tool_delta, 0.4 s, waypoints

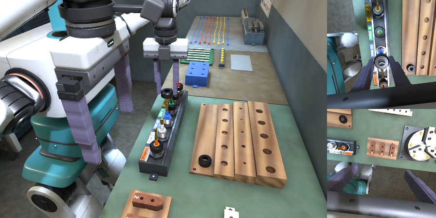R -97 253 313, 0 100 0, -25 0 -97, 128. L 3 379 660, 1 100 0, 99 -1 -15, 42. Base. Camera 581, -1 57 82, 100 2 0

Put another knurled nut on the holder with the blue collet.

R500500500 L501499503501500453491
